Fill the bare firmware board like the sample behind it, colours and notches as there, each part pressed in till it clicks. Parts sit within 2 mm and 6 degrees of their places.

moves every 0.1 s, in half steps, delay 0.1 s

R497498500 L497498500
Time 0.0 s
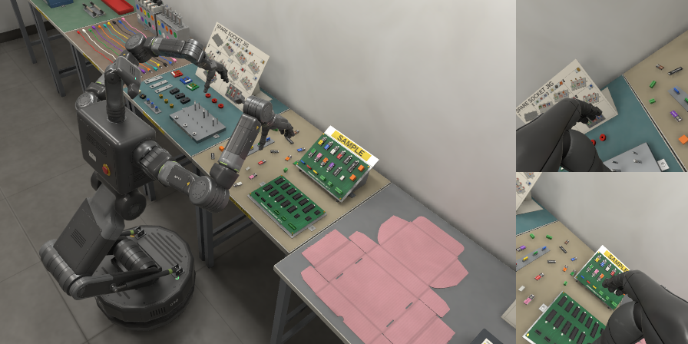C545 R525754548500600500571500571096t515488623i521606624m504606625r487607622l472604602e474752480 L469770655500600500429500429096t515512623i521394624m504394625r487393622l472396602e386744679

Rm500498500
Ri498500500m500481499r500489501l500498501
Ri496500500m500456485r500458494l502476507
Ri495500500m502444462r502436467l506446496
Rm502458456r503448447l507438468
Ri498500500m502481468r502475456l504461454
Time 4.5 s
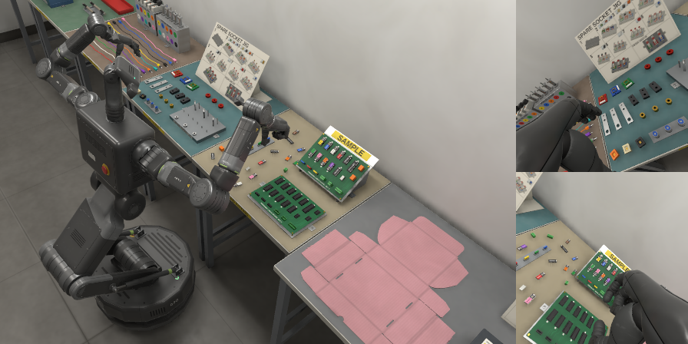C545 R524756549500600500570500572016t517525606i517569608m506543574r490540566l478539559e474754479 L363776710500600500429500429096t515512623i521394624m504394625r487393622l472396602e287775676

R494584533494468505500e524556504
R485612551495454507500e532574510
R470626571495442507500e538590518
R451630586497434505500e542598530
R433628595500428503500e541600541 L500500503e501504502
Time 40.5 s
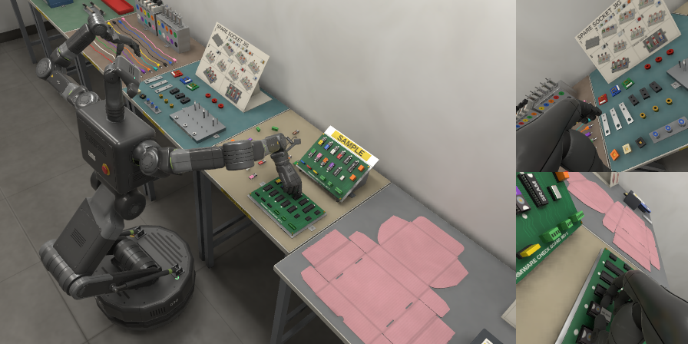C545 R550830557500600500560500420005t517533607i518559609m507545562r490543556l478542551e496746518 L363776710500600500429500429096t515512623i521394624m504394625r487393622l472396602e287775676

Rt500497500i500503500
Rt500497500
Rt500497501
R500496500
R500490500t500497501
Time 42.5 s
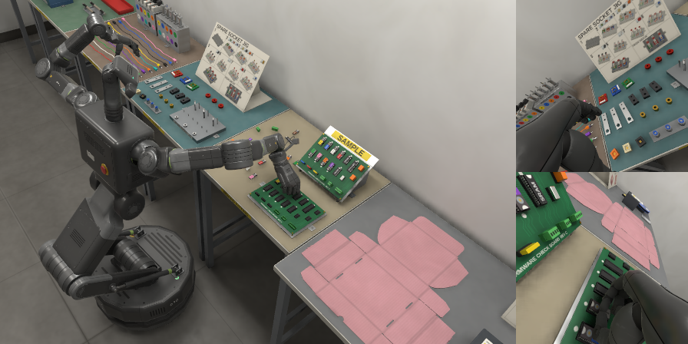C545 R549830557503600500560499420000t517537606i520551604m506543572r490541563l478539558e496746519 L362776710500600500429500429096t515512623i521394624m504394625r487393622l472396602e287775676

R499530498
R499514498t501502499i500499503r500500499l500501499
R499494498t501499500i499504504m500500502r500500502l500500501
R493478508t500497501i498509504m500499503r500500504l500500502
R487466519t500496501i498510503m500499503r500500504
R468468544i499507501m500500502r500500502l500500502
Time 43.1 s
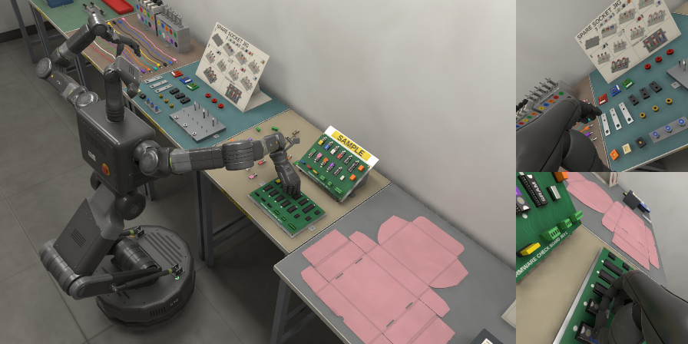C545 R548829558500600500560500420000t518536606i519554607m506543571r490540563l479539557e495745518 L363776710500600500429500429096t515512623i521394624m504394625r487393622l472396602e287775676

R449482570t500499500i500502500m500501502r500500501
R435494594t500495500i499505500
R428500605t500495500i499505500e508492576
R426500606e511506574
R427500603501498502500e511514571
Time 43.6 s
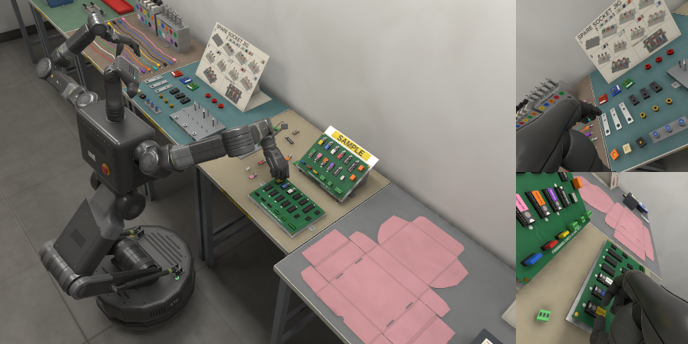C545 R535825576501600500560499420009t517530606i518564608m506544574r490540566l478539559e495740531 L363776710500600500429500429096t515512623i521394624m504394625r487393622l472396602e287775676

R432500594e507512572
R442502581e500506570
R458508560e500510554
R473516540e508526532
R487516516
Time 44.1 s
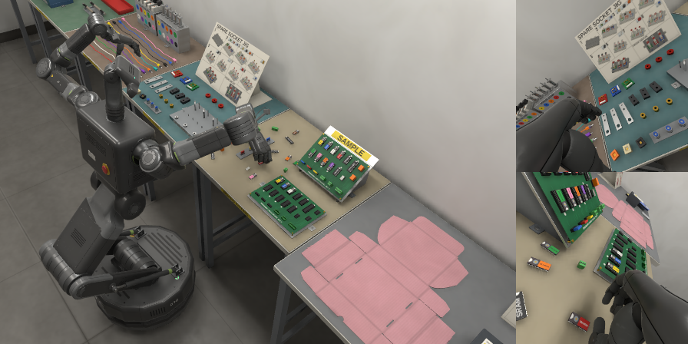C545 R519825599500600500561500420011t518529606i517566608m506544574r490540566l478539559e496743549 L363776711500600500429500429096t515512623i521394624m504394625r487393622l472396602e287775676

hold
hold
hold
hold
hold
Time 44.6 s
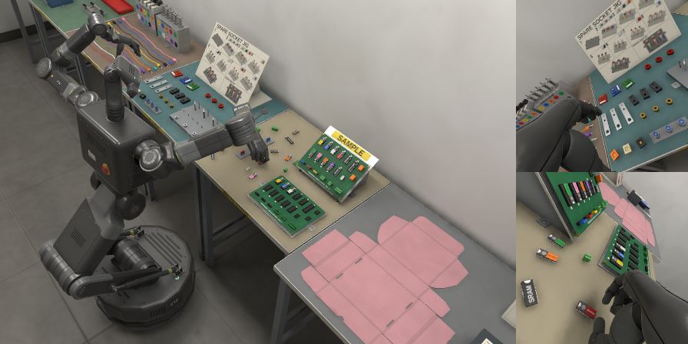C545 R517827601500600500561500420011t518529606i517566608m506544574r490540566l478539559e497746551 L363776711500600500429500429096t515512623i521394624m504394625r487393622l472396602e287775676

hold
R502500496
hold
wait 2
R508512501
R517524505
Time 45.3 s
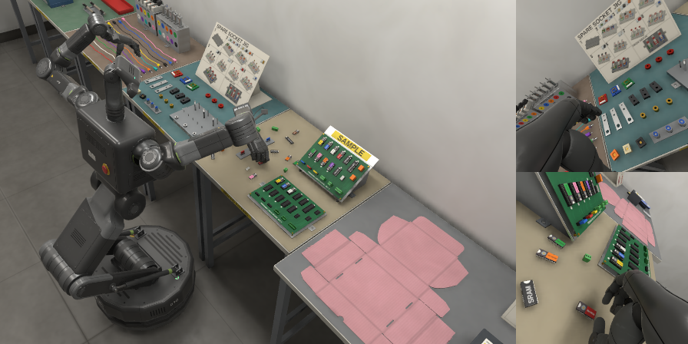C545 R517828601500600500561500420011t518529606i517566608m506544574r490540566l478539559e497746550 L363776711500600500429500429096t515512623i521394624m504394625r487393622l472396602e287775676

R518532503
R511532501
R506522501
R502512499
hold
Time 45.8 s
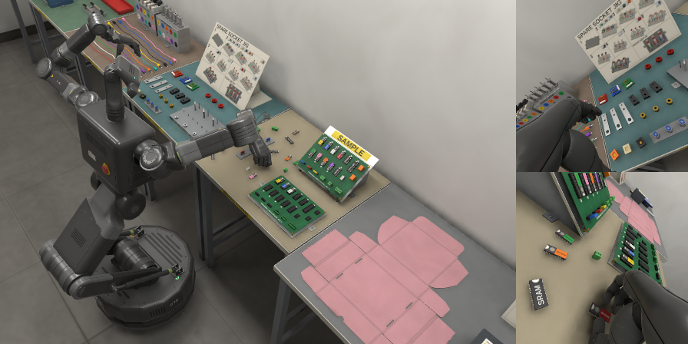C545 R520835602500600500561500420011t518529606i517566608m506544574r490540566l478539559e498749553 L363776711500600500429500429096t515512623i521394624m504394625r487393622l472396602e287775676

hold
R500500497t500503500i500497500
Rt500505500i501495500
Ri501495500
Ri501495500
Ri500495500
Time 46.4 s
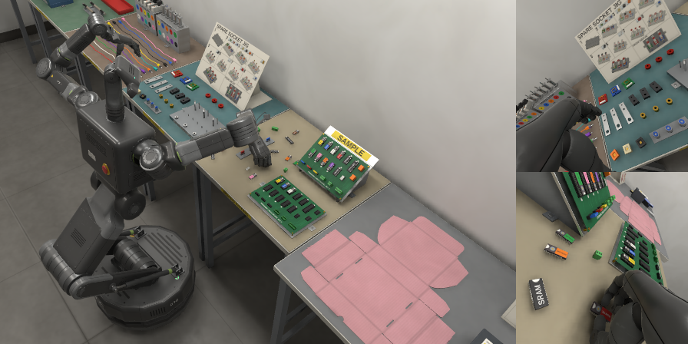C545 R520835602500600500561500420005t518533607i518562608m506544574r490540566l478539559e498750554 L363776711500600500429500429096t515512623i521394624m504394625r487393622l472396602e287775676

Rt500499500i500499500
Rt500500498i500497498m500500499
Rt500504497i501494496m500500497r500500497l501500498
Rt501507496i502493495
Rm500500497r500500497l501501497
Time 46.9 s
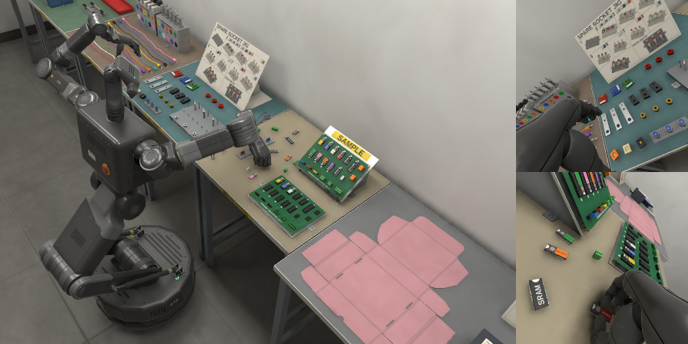C545 R520835602500600500561500420004t517532606i518559608m506544572r490540564l479539558e498750553 L363776711500600500429500429096t515512623i521394624m504394625r487393622l472396602e287775676

Rt501509496i502491496m500500497r500500497
Ri501491496m500500497l501500498
Rm500500497r500500497l500500498
Rm500500497l500500498
R499496498m500500497r500501497l500500498
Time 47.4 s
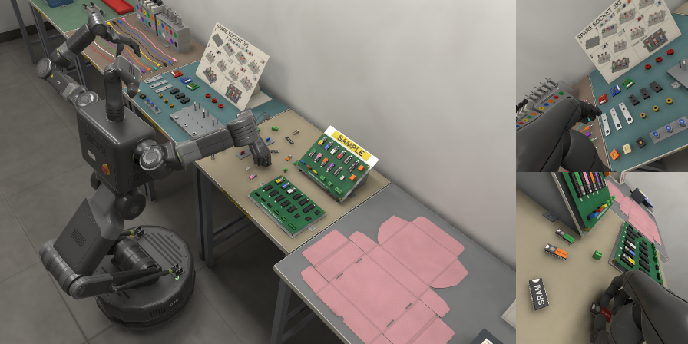C545 R520835602500600500561500420004t518533606i519559608m506544568r490540560l479540555e498750554 L363776711500600500429500429096t515512623i521394624m504394625r487393622l472396602e287775676

R499488498
R502474496m500500497r500501497l500501498
R505454491
R519448469
R538452439m500501499r500501499l500501499e502486429
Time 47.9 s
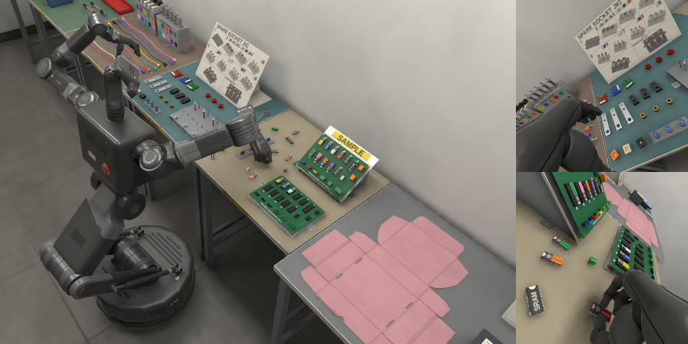C545 R521829601500600500561500420004t518533607i519559608m506544564r490541557l478541552e498747552 L363776711500600500429500429096t515512623i521394624m504394625r487393622l472396602e287775676

R556470411500498500500e504498407
R565486396e503510399
R568496391500498500500
R570498389500498500500
R570500392
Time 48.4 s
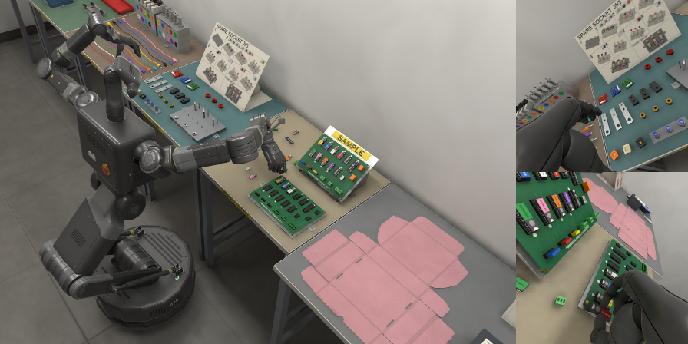C545 R537823577500600501562501421004t518533607i519559608m506545563r490542556l478542551e498747530 L363776710500600500429500429096t515512623i521394624m504394625r487393622l472396602e287775676

R569500395499498498500
R564500401
R555504412499498498500
R541510436
R526520459
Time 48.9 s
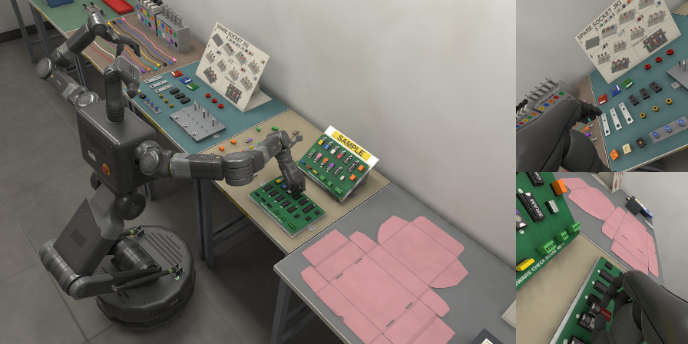C545 R553824553500600500563501422004t518533607i519559608m506545563r490542556l478542551e495753510 L363776710500600500429500429096t515512623i521394624m504394625r487393622l472396602e287775676

R513518481
R505510493
R500500500
hold
hold
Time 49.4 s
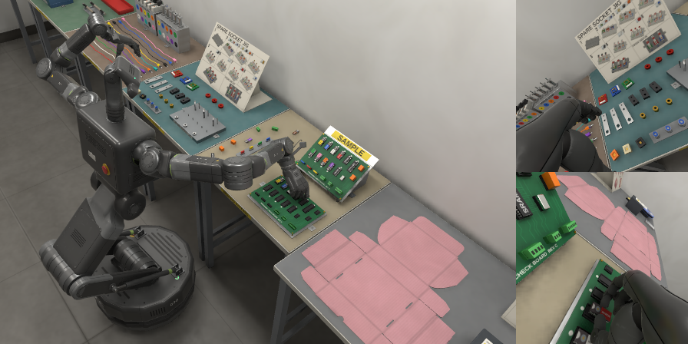C545 R555827549500600500563500423004t518533607i519559608m506545563r490542556l478542551e495755507 L363776710500600500429500429096t515512623i521394624m504394625r487393622l472396602e287775676

hold
hold
R500498503
hold
hold
R498500501
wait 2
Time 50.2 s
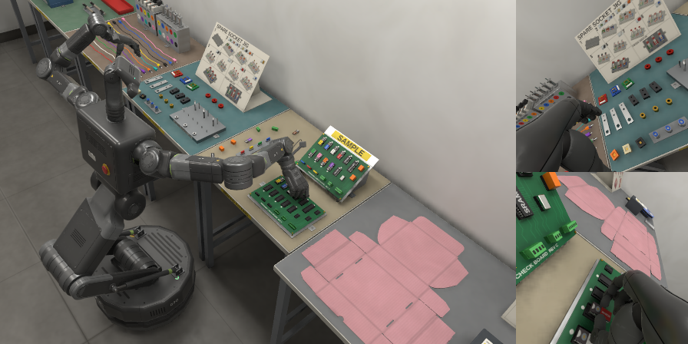C545 R555827550500600500563500423004t518533607i519559608m506545563r490542556l478542551e495755508 L363776710500600500429500429096t515512623i521394624m504394625r487393622l472396602e287775676

R498502501500502500500
R500506503500504500500
R500508503500504500500
R500506500
R500506500
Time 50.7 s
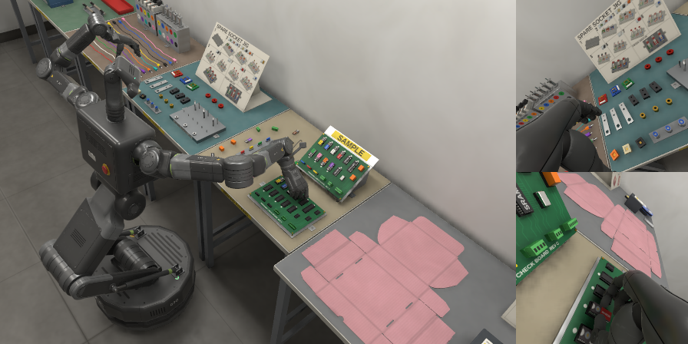C545 R555829550500600500562500421004t518533607i519559608m506545563r490542556l478542551e496755509 L363776710500600500429500429096t515512623i521394624m504394625r487393622l472396602e287775676

R499506498
hold
hold
Rt500504498i500495498
Rt500499500i500499500
Ri500501500
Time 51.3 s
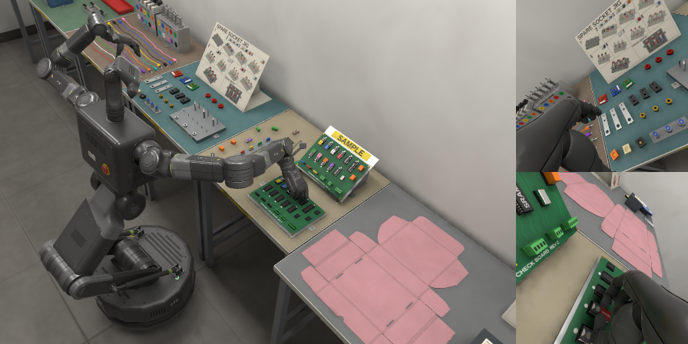C545 R555830550500600500562500421005t518533606i518560608m506545563r490542556l478542551e496756509 L363776710500600500429500429096t515512623i521394624m504394625r487393622l472396602e287775676

Rt500498500i500502500
Rt500497500i500503500
hold
hold
hold
R500494500
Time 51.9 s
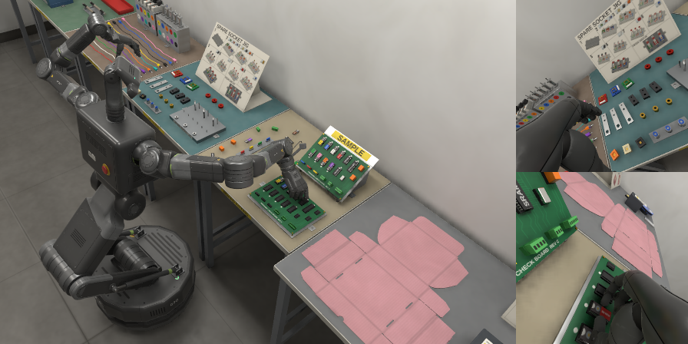C545 R555830550500600500562500421008t518530606i518562608m506545563r490542556l478542551e496756509 L363776710500600500429500429096t515512623i521394624m504394625r487393622l472396602e287775676

R500484500
R500482500t500504501i500495500m500499511r500498510l501497509
R497488500t500505500
R497498500i500495500
R496500501t500503500i501495500l500500502
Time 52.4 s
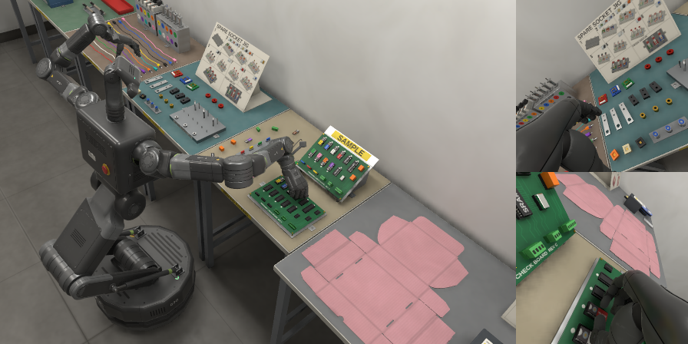C545 R555828550500600500562500421003t518533607i518558608m506543573r490540565l479539559e495755508 L363776710500600500429500429096t515512623i521394624m504394625r487393622l472396602e287775676

R496502501t500502500i501495500
R496504501t500502500i501495500
R497510500t500503500i500496500
R499520498t500503500
R500526500t500503500i500499500
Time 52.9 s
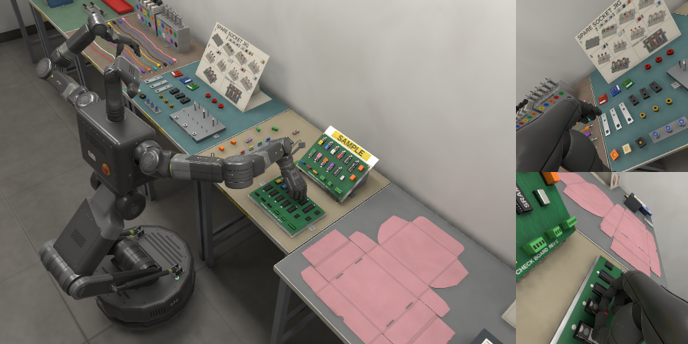C545 R554829550500600500562500421000t518537607i519552608m506544574r490540566l479539560e496755508 L363776710500600500429500429096t515512623i521394624m504394625r487393622l472396602e287775676

R497532500t500501499i500499500
R497536500t500504497i500496499m500500498r500500498l500501498
Rt501508495i501493498m500500497r500500497l501500497
Rm500500497l501500497
Ri501494500m500500497r500500497l501501497
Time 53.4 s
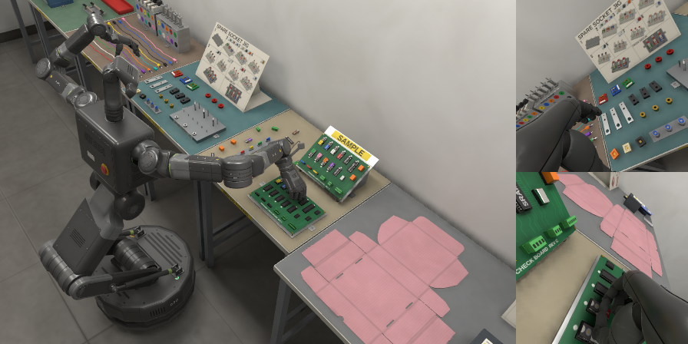C545 R554830550502600500561499421000t518537605i520550603m506544572r490540564l479539558e496756509 L362776710500600500429500429096t515512623i521394624m504394625r487393622l472396602e287775676

Rm500500497r500500497l501500497
R500526500l500500498
R500506500t500505498i499499502m500499500r499500500l501500500
R501484502t500499500i498506504m500500503r500500502l500500502
R499472508500496503500t500496501i497511504m500500505e497498493
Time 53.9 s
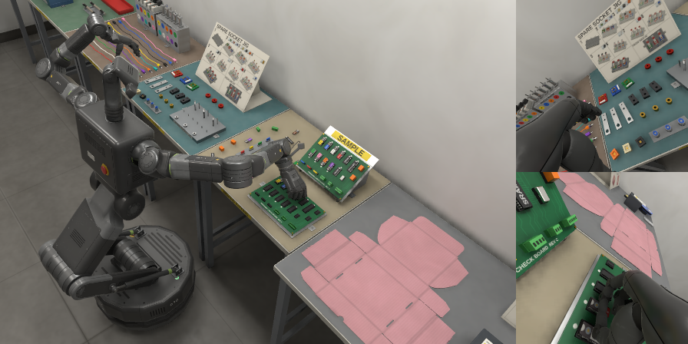C545 R554830550500600500561500421000t518538605i521550605m507543570r490540562l479540555e496756509 L363776710500600500429500429096t515512623i521394624m504394625r487393622l472396602e287775676

R494464521500492500500t500495501i498512503m500500505r500500502e498492501
R483474549500480500500r500500502l500500502e504484520
R476486581500468500500i499503501r500500502e508480535
R471496601500462500500t500493502i499506500r500500502l500500502
R470498609500458500500t499489501i498511500r500500502l500500502
